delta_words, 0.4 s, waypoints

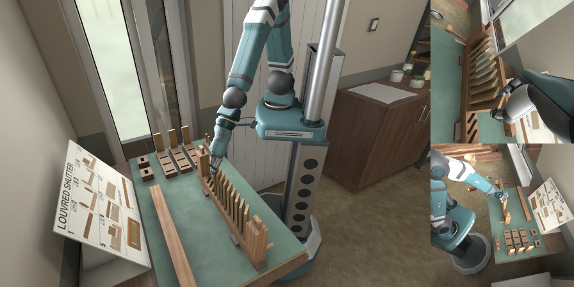R -22 474 603, -22 97 8, -35 0 -94, 19, tips 15 23 124, 15 69 125, 6 45 63. Base. Camera 649, -3 53 85, 100 5 0

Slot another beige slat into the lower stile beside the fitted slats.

R left 1 down 10 close 15t500509498i501491498m500500500 B500500500
